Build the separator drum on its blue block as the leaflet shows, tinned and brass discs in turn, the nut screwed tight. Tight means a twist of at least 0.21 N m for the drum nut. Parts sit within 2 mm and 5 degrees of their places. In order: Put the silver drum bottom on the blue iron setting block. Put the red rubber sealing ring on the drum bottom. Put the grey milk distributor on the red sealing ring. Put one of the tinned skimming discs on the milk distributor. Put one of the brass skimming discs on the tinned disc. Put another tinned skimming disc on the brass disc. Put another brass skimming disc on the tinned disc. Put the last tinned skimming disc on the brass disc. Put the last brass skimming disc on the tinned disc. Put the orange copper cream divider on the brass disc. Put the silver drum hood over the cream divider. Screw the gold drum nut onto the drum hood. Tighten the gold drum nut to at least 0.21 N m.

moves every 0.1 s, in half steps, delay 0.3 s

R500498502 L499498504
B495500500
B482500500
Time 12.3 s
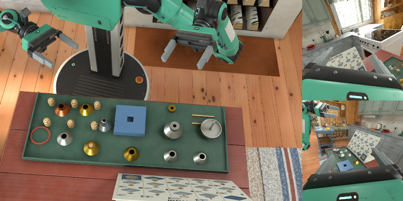C561 R448727411583507445448474418110e312740455 L537697388452507412422542546110e600774463

R498498508 B466500500
B455500500
B454500500
B462500500
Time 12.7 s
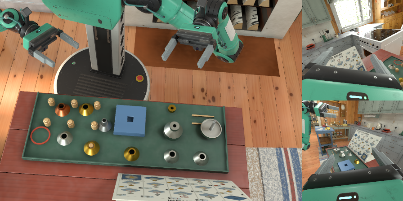C561 R448727414583507445448475418110e312740458 L538698391452508412422542546110e601774466

B478500500
hold
hold
hold
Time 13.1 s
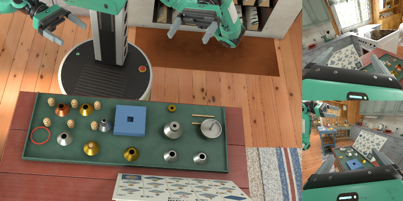C561 R453726434583507445448474418110e316740475 L543697411452507412422542546110e604774484

hold
hold
hold
hold
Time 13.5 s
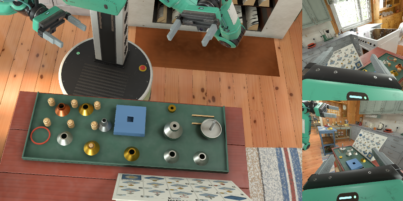C561 R452727432583507445448475418110e316740477 L542698409452507412422542546110e605774485

hold
hold
L496498501502500500500
L491500496504502501500
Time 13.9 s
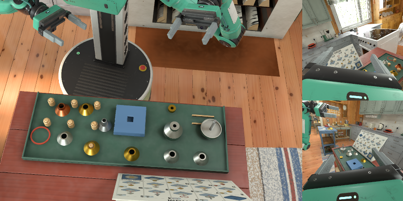C561 R452727433583507445448475418110e317740477 L542697410452507412422542546110e605774485

L486504489505502503500e502490490
L481508484509502504500e502490482
L476510478513502505500e503484476
L471514475515504505500e507476479
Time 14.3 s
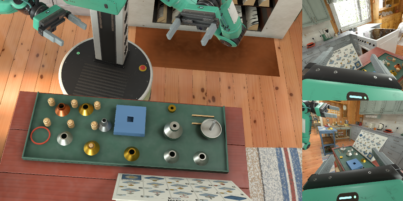C561 R452727433583507445448475418110e317740477 L541698409452509413422540547110e605773485

L470518471517502506500e507472477
L466524468521500507500e508468475
L465528464523500505500e510464473
L465534462525498506500e510460473
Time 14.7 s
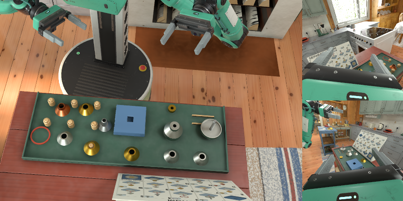C561 R452727433583507445448475418110e317740477 L536701403450515415421533552110e606770481

L468540460528496504500e510456473
L472548461530492504500e509452477
L478554460530488502500e512450482
L486558460530486502500e510448484
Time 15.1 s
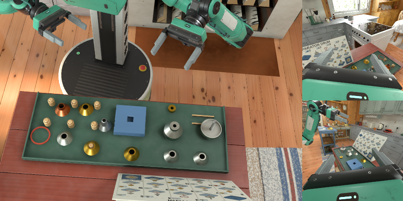C561 R452727433583507445448475418110e317740477 L529708395449528418420519556110e608762475

L496562460530482502500
L506568462531478501500e512444492
L518574465529474498500e511442496
L531574470527470498500e512444503
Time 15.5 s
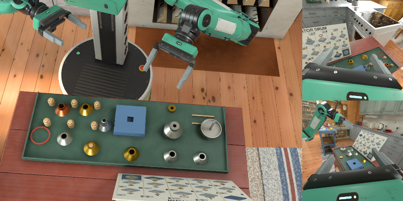C561 R452727433583507445448475418110e317740477 L525720386456544422415505552110e610752471

L544576475527466500500e512450509
L558576478525464499500e510454510
L567574482523464497500e510458512
L576572490519462496500e509462516
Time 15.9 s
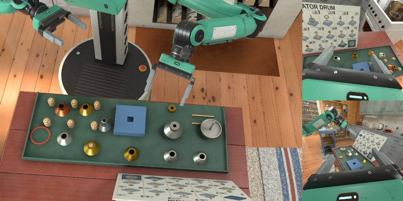C561 R452727433583507445448475418110e317740477 L530736378471561426406497534110e613740471

L580568497517462498500e508466518
L584564502515462497500e510474521
L585558506515462497500
L585554512513464497500
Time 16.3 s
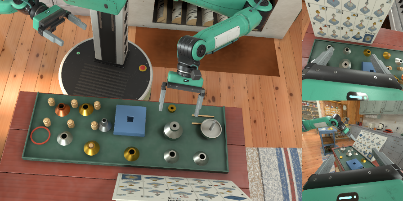C561 R452727433583507445448475418110e317740477 L545752374491572431400495507110e615730475

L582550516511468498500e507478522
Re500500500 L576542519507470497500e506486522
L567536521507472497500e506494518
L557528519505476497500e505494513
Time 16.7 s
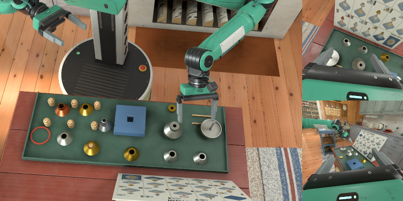C561 R453727433583507445448475418110e317740477 L563764375510579439402497480110e617724480

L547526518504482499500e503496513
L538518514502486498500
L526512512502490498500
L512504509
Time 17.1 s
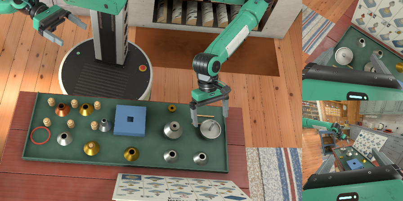C561 R453727433583507445448475418110e316740477 L577772379522581445408499462110e618720485

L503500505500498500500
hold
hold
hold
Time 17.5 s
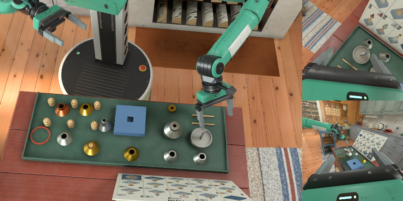C561 R453727433583507445448475418110e316740477 L581775381525581448410500457110e618719487

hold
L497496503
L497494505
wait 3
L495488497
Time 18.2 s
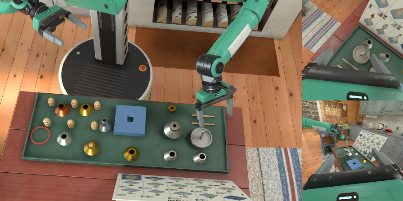C561 R453727433583507445448475418110e316740477 L581774381525581448410500456110e618719487

L486480489500504500460
L471486471498508500460
L458500458498510498460
L460508458498510498460
L470510469500508500474
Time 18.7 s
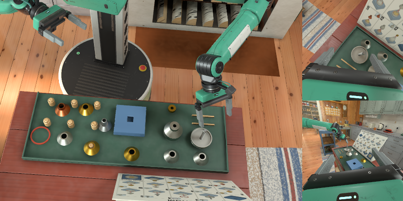C561 R453727433583507445448475418110e316740477 L580772379524581447409500458095e618720486

L485506486
L494500499
hold
hold
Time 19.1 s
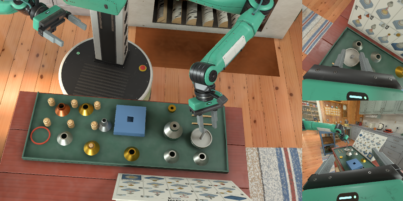C561 R452727432583507445448475418110e317740477 L573774372522581446407500463040e616727477

L498508502498500500500
L498522502
L500534502
L500542502
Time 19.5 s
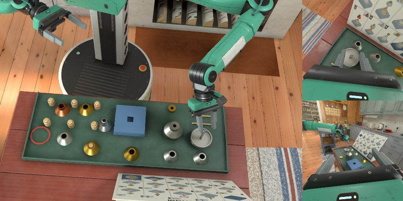C561 R453727433583507445448475418110e317740477 L572775371521581445407500464040e616728476

L500540502
L498532502
L499522504
L499512504
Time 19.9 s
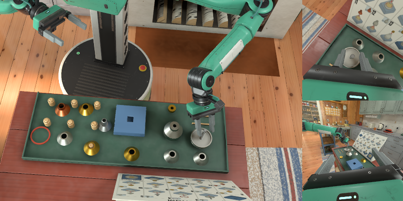C561 R453727433583507445448475418110e316740477 L572783371521581445407500464040e616728476

hold
L498498502
L498498502500500500460
hold
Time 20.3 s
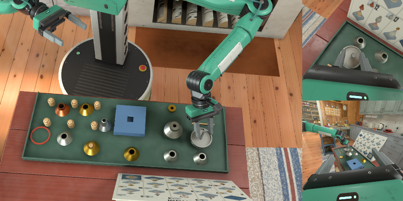C561 R453727433583507445448475418110e316740477 L572787371521581445407500464040e615729476

hold
hold
hold
hold
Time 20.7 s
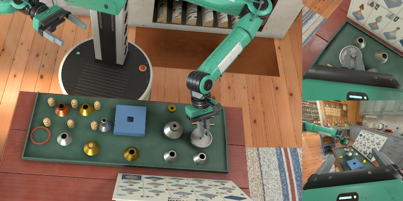C561 R453727433583507445448475418110e316740477 L572787371521581445407500464011e615729476

L498482502502502502500
L491464502503504505500
L476436505505510513500
L457418511508516520500
L433418516509520524500
L412432518511522525500
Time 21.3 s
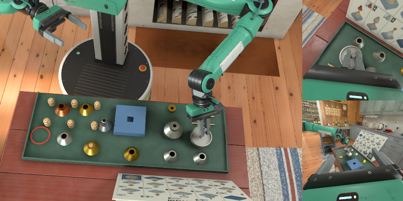C561 R453727432583507445448475418110e316740477 L571783371518583446406498466011e615729476

L398452519511522525500
L400468519511520525500e486518462
L420482517508514518500e488510469
L446488513504508511500
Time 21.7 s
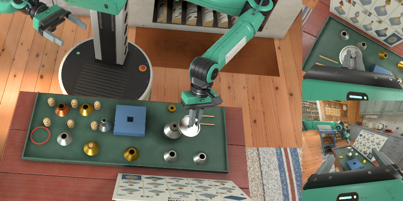C561 R452727433583507445448475418110e316740477 L557769374495588452404483479011e615728475

L472494508501504504500
hold
hold
hold
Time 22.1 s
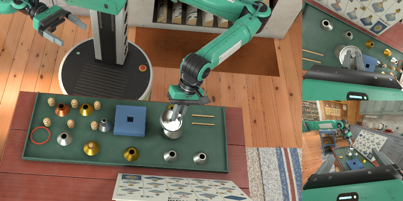C561 R452727433583507445448475418110e316740477 L542766376482589458405473486011e613730469

L491490504
L480486508498502498500
L456492515493504492500
L436502523488506487500
L418514527487506483500
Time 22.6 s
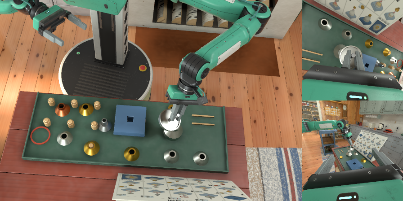C561 R453727433583507445448475418110e317740477 L541766376481589458405473486011e613731468

L412520528487508483500
L410524529485508482500
L412526528485508482500
L416526527486508481500e440544428
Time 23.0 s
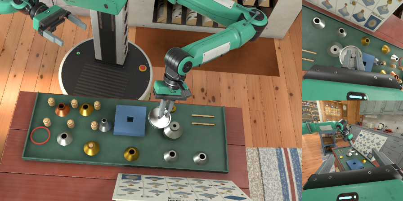C561 R452727433583507445448475418110e316740477 L529767380488587452402481491011e609735461

L423524524487506483500e437538431
L440516520492504490500
L462510514497504495500
L481504510
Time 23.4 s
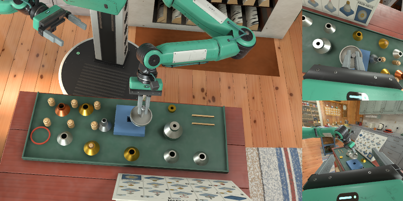C561 R452727433583507445448475418110e317740477 L511773385497583444400495498011e599745447

hold
hold
hold
hold
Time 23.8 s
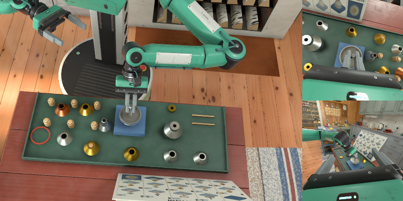C561 R452727433583507445448475418110e317740477 L502777387500581441400500501011e591749440

L502504502498498500500
L502512500498498498500
L502516502
L500514502
L499516504
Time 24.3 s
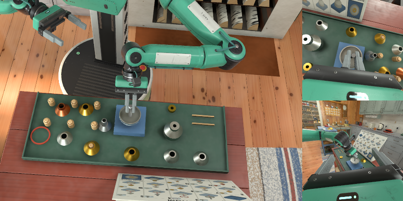C561 R452727433583507445448475418110e317740477 L502777387500581441400500500011e591749440

L499516504
L500512502
L500506502
hold
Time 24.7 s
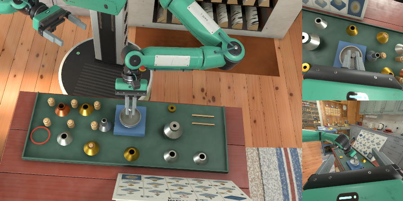C561 R452727433583507445448475418110e317740477 L502781387501581441400501500011e591751441

hold
L500496502
hold
hold
L500496502500500500500
L500498502500500500519
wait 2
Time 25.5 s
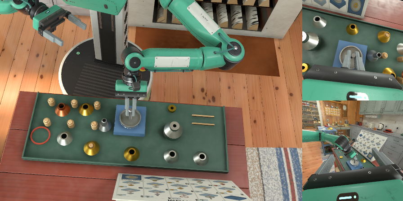C561 R452727433583507445448475418110e317740477 L502784387501581441400501500011e591752441

hold
hold
hold
hold
hold
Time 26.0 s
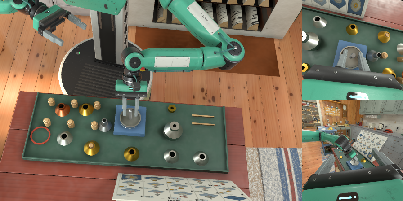C561 R452727433583507445448475418110e317740477 L502784387501581441400501500030e591752441

L502500502
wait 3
L500482502
L500462502
L500440502
L496432501
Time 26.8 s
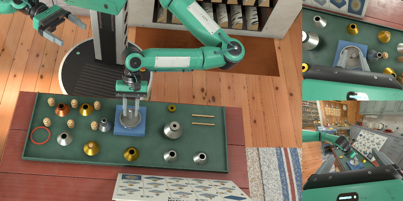C561 R452727433583507445448475418110e317740477 L503784387501581441400501500030e592752441

L482442498500502500500
L464466494500504500500
L435490488500512500500e448508456
L408508482498520500500e433516449
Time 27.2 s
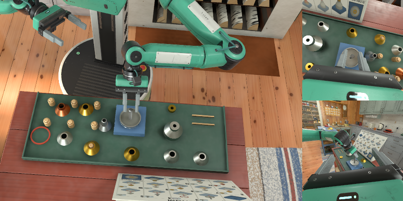C561 R452727433583507445448475418110e317740477 L502773387500581441400501500030e591749439

L394522479498524500500e425522449
L392530480498524502500
L392532480498524502500
L394536481498526502500
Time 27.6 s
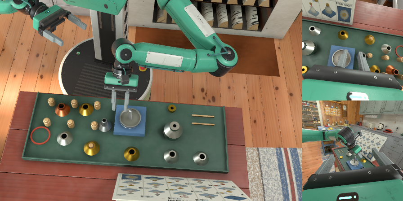C561 R452727433583507445448475418110e317740477 L490770384496581441400501508030e581750430

L394538481498526502500
L396540481498526502503
L396540481498526502500
L396542481498526502500e429518480
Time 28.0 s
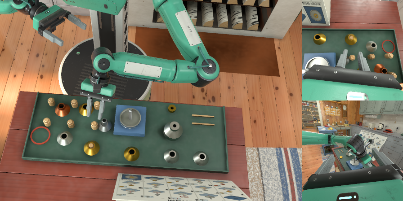C561 R452727433583507445448475418110e317740477 L467777380485580442403501526030e565755422

L396542481498526502500e428516482
L398542482498524502500e427516486
L399542482498524502500
L407540484500522502503
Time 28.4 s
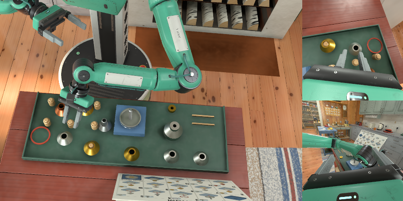C561 R452727433583507445448475418110e317740477 L445786375475580445410501543033e550760417

L429532489500516502500
L457520493
L480510496
hold
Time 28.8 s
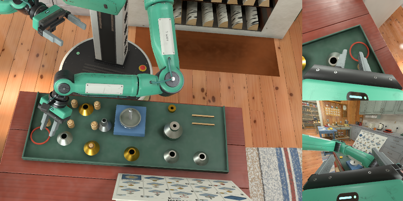C561 R452727433583507445448475418110e317740477 L424795371465579450418501557033e534763414

hold
hold
hold
R502498502
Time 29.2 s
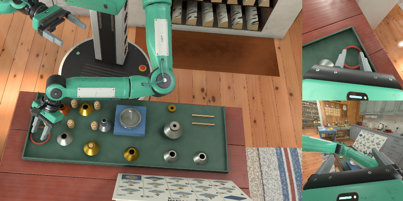C561 R452727433583507445448475418110e317740477 L418798370464579451420501560036e529764414

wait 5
L504498501
hold
hold
hold
L497506503
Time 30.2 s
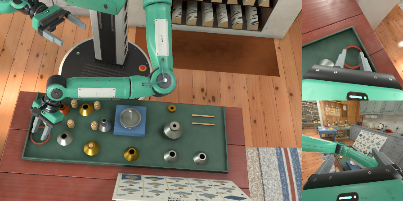C561 R452727433583507445448475418110e317740477 L418798370463579451420500560036e529764414

L497516505
L497518505
L500512502
L502506500
L502502500500500500510
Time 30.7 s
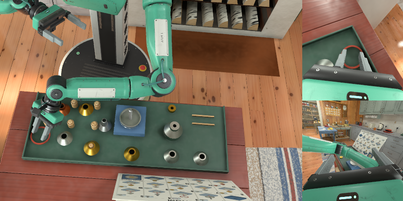C561 R452727433583507445448475418110e317740477 L418800370463579451420500560036e529765415

hold
L502498502
hold
hold
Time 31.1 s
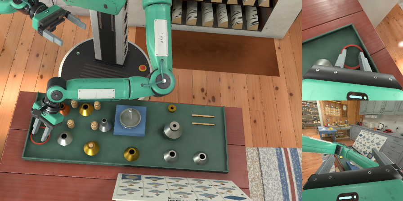C561 R452727433583507445448475418110e317740477 L417802370463579451420500560042e529766415

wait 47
L502484502
L502466502
L506450501
L516442503
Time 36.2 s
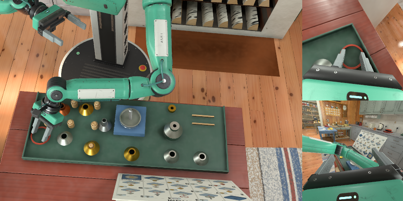C561 R452727433583507445448475418110e317740477 L417802370464579451420500560043e529766415

L543442509500496500500
L568442517500492500500
L590448520500490500500
L600454522500488500500e584478510
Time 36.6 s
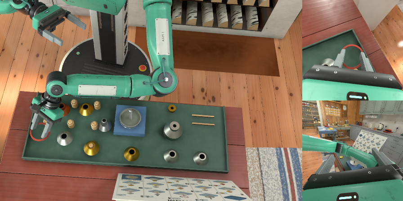C561 R452727433583507445448475418110e317740477 L420792371463579451420500560043e530762414

L604460521500488500500e587478515
L606464521500488500500e587480521
L606468523500488500500
L607468523500486500500
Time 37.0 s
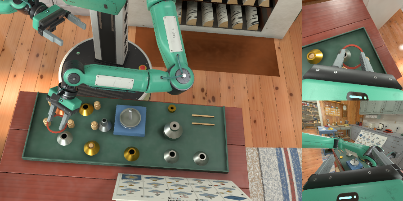C561 R452727433583507445448475418110e316740477 L438782375467579448415500553043e544758415

L607472523500486500500
L607476523500488498500
L607478523502488498500
L609480524502488500500
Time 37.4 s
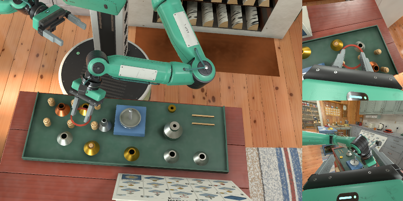C561 R452727433583507445448475418110e316740477 L460775379472578445411500546043e563754420

L609484524500486500500e594470568
L607488523500488500500e585462572
L594494520500490500500
L576506517500492498500
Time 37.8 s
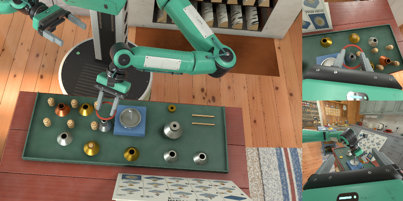C561 R452727433583507445448475418110e316740477 L483770384476578443407500538043e582750431

L546524512
L519538506
L503554503
L500562502
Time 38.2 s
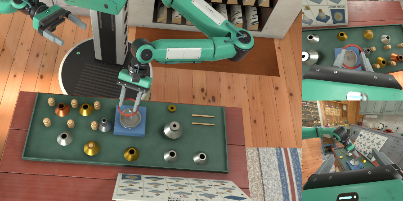C561 R452727433583507445448475418110e316740477 L501770387481578441405500531042e598743446

L500556502
L500540502
L500522502500500502500
hold
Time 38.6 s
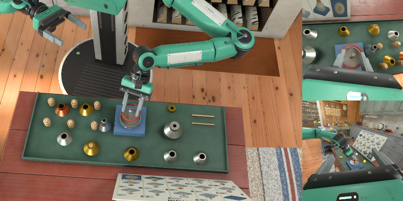C561 R452727433583507445448475418110e316740477 L502782388481579441405501531042e600746450

L500498502500500500500
hold
hold
hold
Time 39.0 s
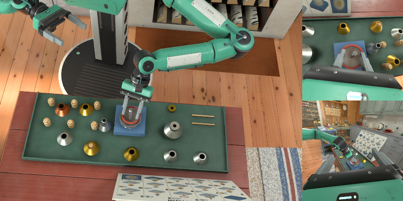C561 R452727433583507445448475418110e317740477 L502787388481579441405500531043e601748451

hold
hold
L498496502
hold
L498498502
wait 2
L500506502500500498500
L500514500
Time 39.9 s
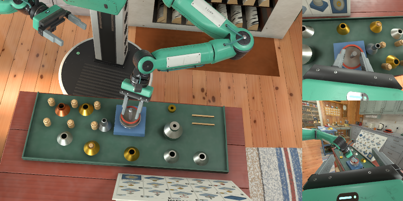C561 R452727433583507445448475418110e316740477 L502786388481579441405500531042e600748451

L500518500500500498500
L500518502
L498516502
L498516502
